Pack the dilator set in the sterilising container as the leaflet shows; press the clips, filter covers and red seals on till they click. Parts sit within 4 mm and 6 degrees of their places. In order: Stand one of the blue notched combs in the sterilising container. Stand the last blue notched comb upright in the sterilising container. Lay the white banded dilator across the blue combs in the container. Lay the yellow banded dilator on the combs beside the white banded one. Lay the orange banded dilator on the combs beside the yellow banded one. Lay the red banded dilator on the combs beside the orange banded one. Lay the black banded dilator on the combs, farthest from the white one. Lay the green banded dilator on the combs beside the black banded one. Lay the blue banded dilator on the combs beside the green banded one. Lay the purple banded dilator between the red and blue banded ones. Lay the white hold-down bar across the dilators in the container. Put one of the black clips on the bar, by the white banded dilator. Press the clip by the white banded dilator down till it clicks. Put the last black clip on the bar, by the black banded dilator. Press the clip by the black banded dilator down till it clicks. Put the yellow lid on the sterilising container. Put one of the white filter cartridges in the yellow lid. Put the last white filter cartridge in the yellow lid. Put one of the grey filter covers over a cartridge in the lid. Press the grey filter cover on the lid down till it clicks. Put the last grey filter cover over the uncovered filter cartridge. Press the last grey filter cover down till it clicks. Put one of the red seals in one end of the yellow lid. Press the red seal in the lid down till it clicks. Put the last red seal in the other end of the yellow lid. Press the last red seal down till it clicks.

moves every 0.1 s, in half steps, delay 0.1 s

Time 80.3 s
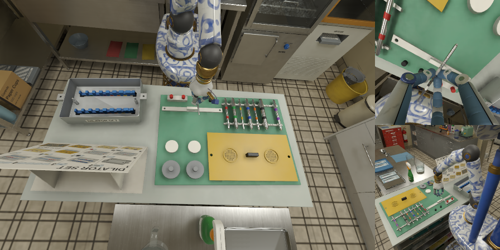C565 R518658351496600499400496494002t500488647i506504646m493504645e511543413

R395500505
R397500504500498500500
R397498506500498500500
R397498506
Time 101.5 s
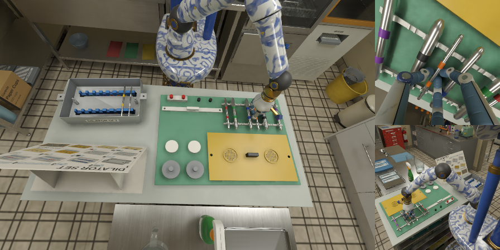C565 R597678349508600500400508498012t500482647i511507647m491506647e547566396

Rt500509496i490494495m508495495
Rt500513494i485492491m512492491
Rt500513494i488492493m511491492
Ri488492492m512491491
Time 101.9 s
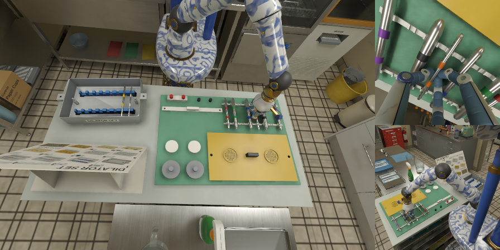C565 R597678349508600500400508498005t500484647i507505645m494505646e548566396

Ri489492493
hold
Rm512492492
R500494500
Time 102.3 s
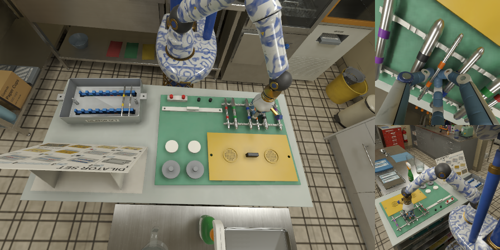C565 R597678349508600500400508498005t500484646i507505645m495505645e548566396

R500476500
R496454501
R478432502
R454422502
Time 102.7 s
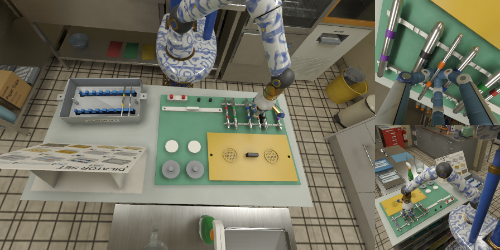C565 R597673349508600499400508498005t500484646i507505645m495505645e546564398

R425436503
R405456505500498502500
R397476506
R392488507
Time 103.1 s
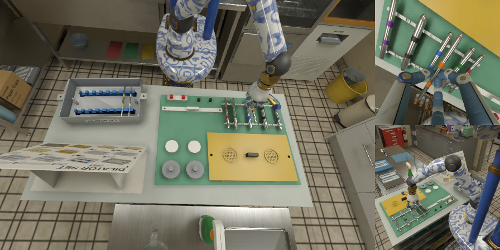C565 R582659349508600499400508497005t500484646i507505645m495505645e534553404

R391496505501500504500
R391500505
R391500505
R389500506503498504500m511491492
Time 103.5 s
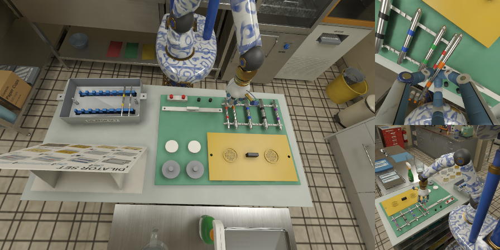C565 R558658351507600499400507497005t500484646i507505645m495505645e522547409

R390500508
R392500507
R393500505498500502500
R393500505499498504500
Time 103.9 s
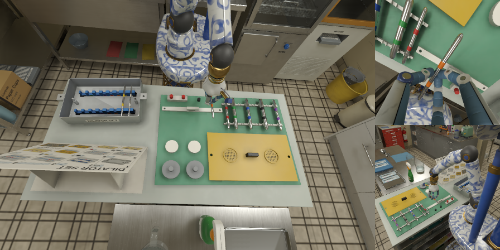C565 R533658353506600500400506496005t500484647i507505645m495505645e513544413

R391500505
R391500505
R391500505501500504500
R393498505501498504500
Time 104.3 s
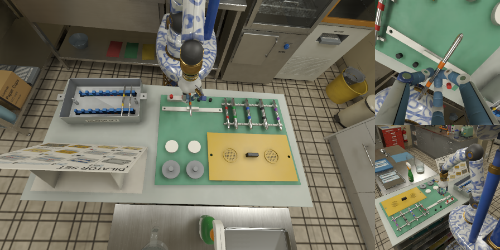C565 R509658354504600500400504495005t500484647i506505645m495505645e506542416

R393498505
R391500503501500504500
R391500503
R391500505501498504500
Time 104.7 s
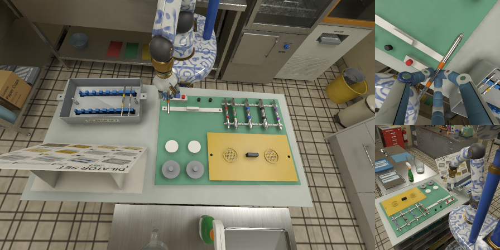C565 R485658355503600500400503495005t500484647i506505645m495505645e501543414

R391500505
R393500505
R393500505499500504500
R393502505499498504500
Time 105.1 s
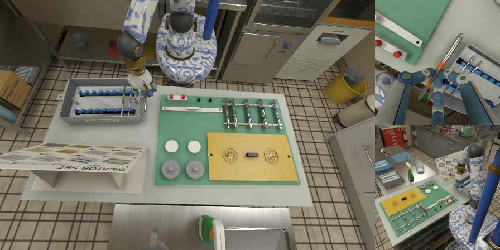C565 R460658357502600501400502494005t500484647i506505645m495505645e496545408

R393508505
R397518504
R409536504499500504500
R427550503
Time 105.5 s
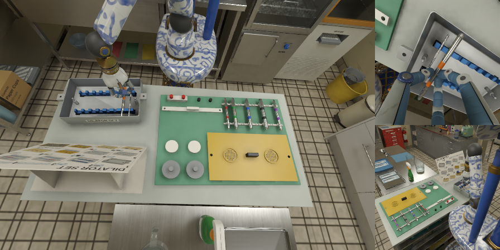C565 R436660358501600501400501493005t500484647i506505645m495505645e486550400

R458552502
R484544501
R498526500
hold
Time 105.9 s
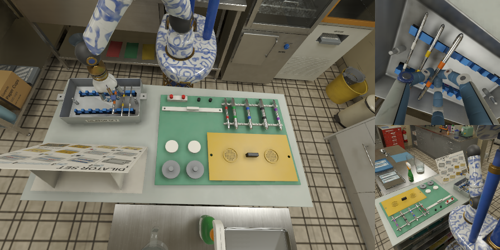C565 R425671359499600501400499493005t500484647i506505645m495505645e478556392

R502500500500500500500
hold
Rt500513494i490492493m510491493
hold
hold
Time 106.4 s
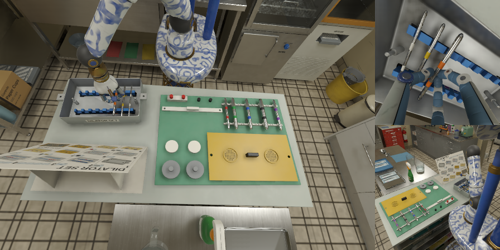C565 R426672359499600501400499493005t500484647i507505645m495505645e478556392

R500506502
R500514502
R500516500
R500514500
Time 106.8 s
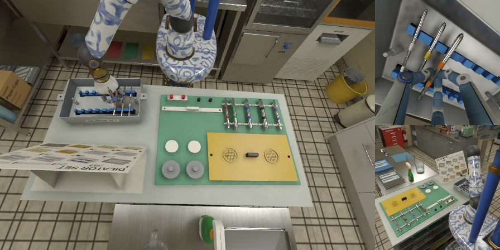C565 R426674359499600501400499493005t500484647i506505645m495505646e477557391

hold
hold
R500500500
hold
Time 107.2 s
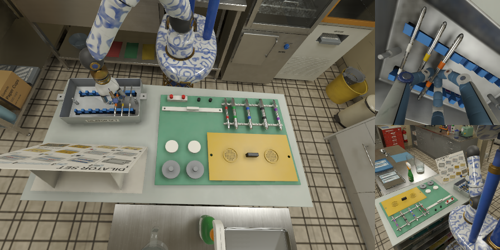C565 R426676359499600500400499493005t500484647i506505645m495505646e477558391

Rt500510495i492494495m508493494
Rt500503499i497498499m503498499
Rt500499500i501500500m499500500
Rt500499500i501500500m499501500
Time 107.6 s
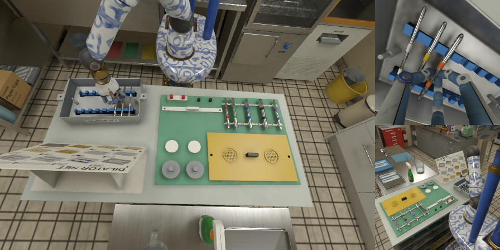C565 R426676359499600500400499493005t500484647i507505645m494505646e477558391

Rt500498499i502501499m498501499
Rt500498500i502501500
Rt500497500i504502500m497501500
Ri503501500
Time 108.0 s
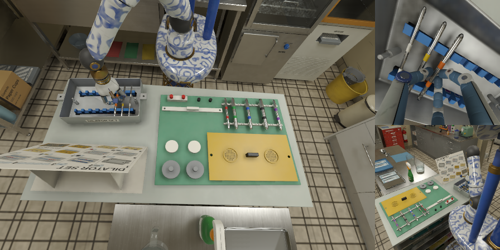C565 R426676359499600500400499493010t500481647i509506645m492506645e477558391

Rt500500499i504502500m496502500
Rt500502500i504502501m494502501
hold
Ri503501501m496501501
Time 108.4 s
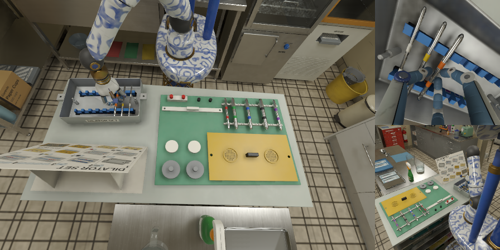C565 R426676359499600500400499493017t500480646i513508645m488508646e477558391

hold
hold
R500478500
R504454499t500498500i503501500m497502500
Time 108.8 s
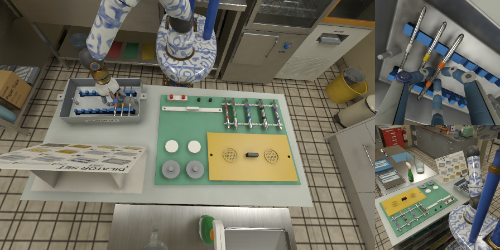C565 R426675359499600501400499493020t500481647i515509646m485509647e477558391

R524436498t500497500i504502500m496502500
R548432495
R574446495500502498500
R592466494
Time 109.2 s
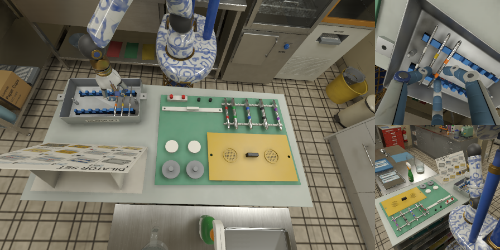C565 R433661358499600500400499493027t500479647i519511646m481511647e484551398

R600480492502502498500
R606490493
R606496493501500496500
R606500493501500496500
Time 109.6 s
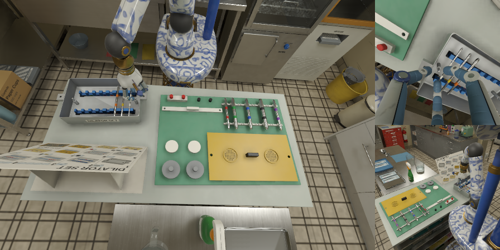C565 R456658356500600500400500494028t500478647i519511646m481511647e494545407

R606500491501502496500
R604500493
R604500493499500496500
R604500493499502496500
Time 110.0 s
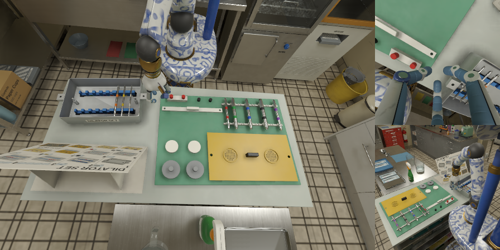C565 R480658355502600500400502495028t500478647i519511646m481511647e500543412

R604498491501502496500
R604498491501500496500
R604500493499500496500
R604500493499502496500
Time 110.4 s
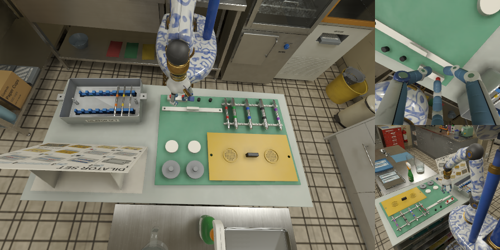C565 R503658353504600500400504496028t500478647i519511646m481511647e505543415

R604498491
R606500491499500496500
R604500493499500496500
R604500491499502496500
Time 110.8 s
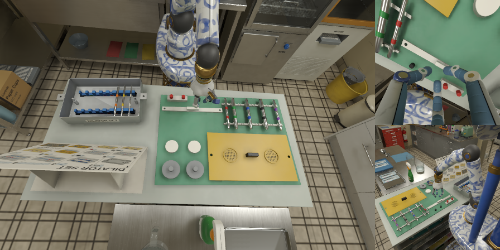C565 R527658351505600500400505497028t500478647i519511646m481511647e510543413

R606504491499502496500
R602512492501500496500
R592522494
R578534494
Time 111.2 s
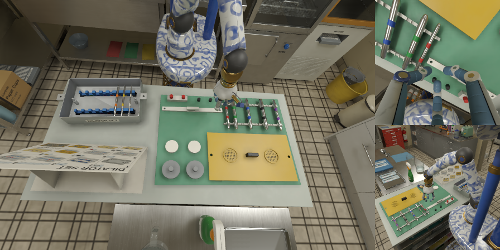C565 R551660349507600500400507497028t500478647i519511646m481511647e519546409

R550540495
R522538498498502498500
R504522499
R498506500500500498500
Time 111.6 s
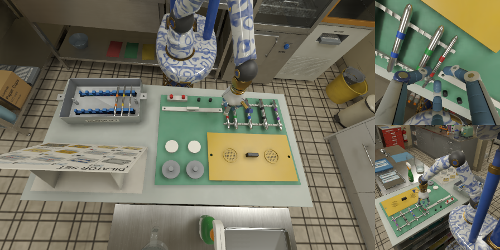C565 R560668348507600500400507498028t500478647i519511646m481511647e527551403

R498500500
hold
hold
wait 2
R500520500
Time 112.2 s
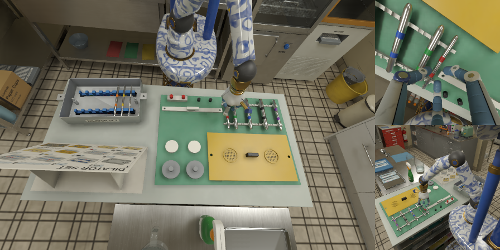C565 R560668348508600500400508498028t500478647i519511646m481511647e527551402

R500538500
R498542500
R498536500
R500520500
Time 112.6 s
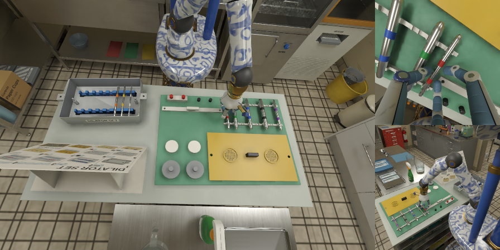C565 R560676348508600500400508498028t500478647i519511646m481511647e529554399

hold
hold
Rt500503500i498499500m502500500
Rt500505500i496498500m504499500
Rt500505500
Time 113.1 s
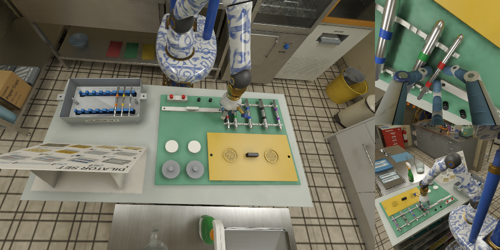C565 R560677348508600500400508498027t500479647i519511646m481510646e529555397

Rt500505500i496498500m504498500
Rt500500499i496498500m504498500
Ri496497500m504498500
Rt500499500i496497500m499500500
